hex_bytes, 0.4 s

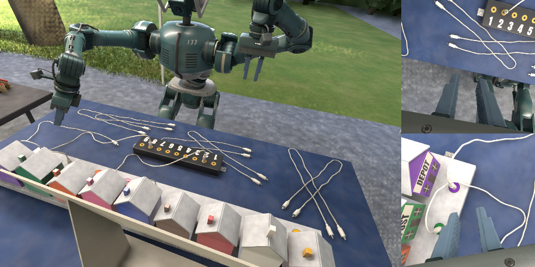R -457 436 594, -43 90 -9, -24 -2 97, 24. L 182 260 652, 0 100 0, -96 0 29, 23. Base. Camera 597, 4 62 79, 100 -7 0

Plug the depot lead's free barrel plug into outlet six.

63B9BF6C2750387AC6C90800800800800800800C94800800800
